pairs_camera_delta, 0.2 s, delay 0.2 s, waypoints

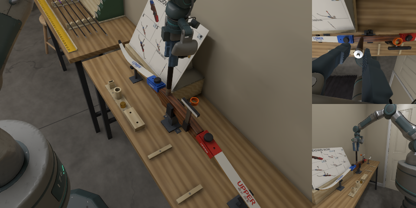R 59 -148 810, -4 66 75, 23 74 -63, 36. Base. Camera 843, 3 -65 -76

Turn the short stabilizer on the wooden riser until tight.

position x=+0 y=-4 z=+3 rotation rx=+0.2 ry=-4.3 rz=-5.6 grip=-33 | base forward=+1 left=+0 turn_left=+0.0
